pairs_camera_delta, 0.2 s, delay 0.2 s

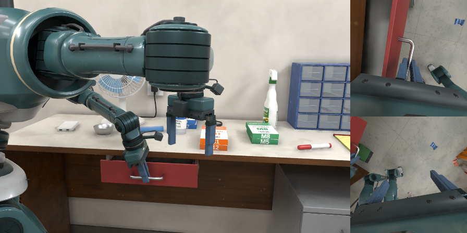R 36 70 752, -1 98 22, 72 15 -67, 110. L -99 209 1042, 27 91 32, -13 37 -92, 10. Base. Camera 469, 1 -98 -22

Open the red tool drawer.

R: position x=+0 y=+0 z=+0 | L: position x=-9 y=+12 z=-56 rotation rx=-10.1 ry=-0.3 rz=+1.2 grip=-3 | base forward=+0 left=+0 turn_left=+0.0
